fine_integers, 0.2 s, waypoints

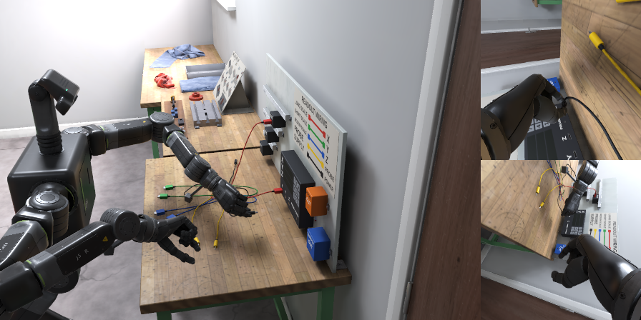R 375 -322 192, 67 -24 -70, 35 94 0, 19, tips 15 23 124, 15 71 126, 7 44 74, -10 41 66, -21 39 59. L 571 1 81, 79 3 -61, -4 100 0, 1, tips 12 -34 124, 16 -56 126, 7 -45 63, -10 -43 56, -22 -42 51. Base. Camera 363 -1252 908, 13 89 -44, 99 -16 -3
37474,-32219,19232,4151,23221,-1686,1909,1531,2322,12422,1532,7110,12571,658,4352,7371,-1016,4065,6567,-2116,3915,5920,57084,131,8066,-381,22269,248,98,1195,-3448,12428,1598,-5565,12607,672,-4525,6253,-998,-4286,5580,-2167,-4171,5103,0,0,0

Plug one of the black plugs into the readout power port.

37483,-32229,19203,4143,23221,-1683,1882,1555,2386,12427,1527,7105,12568,652,4345,7310,-1020,4072,6559,-2087,3905,5926,61451,-2640,7665,-202,22208,38,0,1813,-5984,11387,2092,-3135,11468,671,-4530,6250,-1011,-4315,5556,-2106,-4095,5102,-2,16,0
